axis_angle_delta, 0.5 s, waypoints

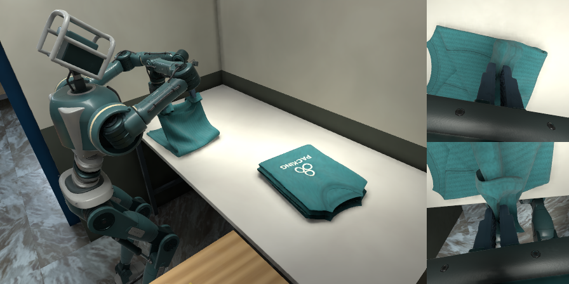R 372 65 1017, -1 1 -100, 7 -100 -1, 7. L 557 76 1013, 20 2 -98, 6 -100 -1, 9. Base. Camera -229 -1160 1640, 49 69 -53, 78 -62 -9

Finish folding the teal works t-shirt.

right position: -0.5 10.1 -11.7; rotation: 1.00 -0.05 -0.08 4.1; gripper: 0.7
left position: -0.7 8.8 -11.2; rotation: -0.08 1.00 -0.01 5.5; gripper: 0.7
base: 0.0 0.0 0.0
